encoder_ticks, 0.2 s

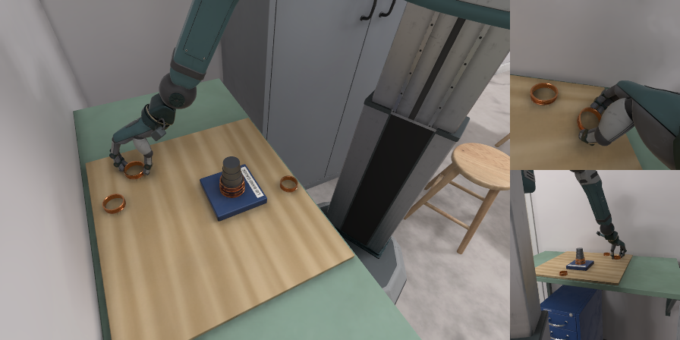R joints 45 92 60 -14 22, 553 -454 28, 24 8 -97, 47 -88 4, 45, tips 15 16 124, 21 77 125, 4 75 125. Torso joints 935. Base. Camera 762 80 560, -54 -42 -73, -63 78 2
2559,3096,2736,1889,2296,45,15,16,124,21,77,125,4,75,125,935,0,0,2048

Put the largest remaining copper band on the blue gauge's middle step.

2557,3071,2772,1877,2297,30,15,21,124,21,72,125,4,73,124,935,0,0,2048
